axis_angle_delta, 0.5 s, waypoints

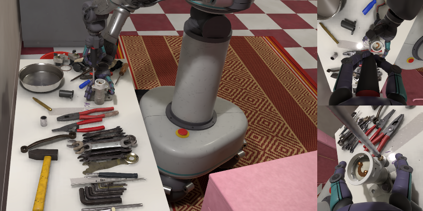R 334 7 47, 18 85 -50, 79 -42 -44, 83, tips 0 -49 96, 8 48 97, -8 48 97. L 354 -13 156, 0 -2 -100, -100 -7 0, 7, tips 0 10 95, 8 -5 95, -8 -11 96. Camera 475 1153 838, -24 -78 -58, -97 21 11

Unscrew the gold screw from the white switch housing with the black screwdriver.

right position: 0.1 0.0 0.0; thumb: 0.0 0.0 0.0; index: 0.0 0.0 0.0; middle: 0.0 0.0 0.0
left position: 0.3 0.2 -0.2; rotation: 0.00 0.00 1.00 66.0; gripper: 0.0; thumb: 0.0 -1.9 -1.1; index: 0.0 0.8 -0.4; middle: 0.0 2.3 -1.3
